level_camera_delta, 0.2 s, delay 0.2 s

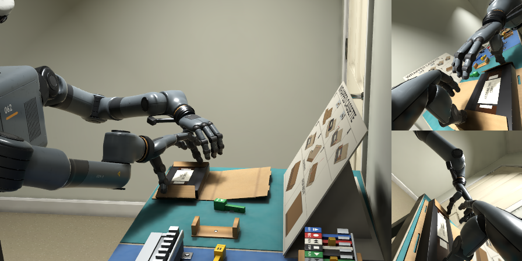R -69 495 1272, 52 82 25, 37 -48 80, 96, tips 19 -37 106, 31 120 114, 6 120 116, -19 121 112. L -3 499 1360, 28 87 -41, -47 50 73, 44, tips 17 -17 124, 26 -78 125, 6 -77 124, -15 -78 121. Camera 560, -2 30 95, 100 5 0

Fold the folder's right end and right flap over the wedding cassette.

R487502512489492485500t501491491i500502498m500504497r500502498 L502510501500500500512t497512500i501499500m500500500r500500500
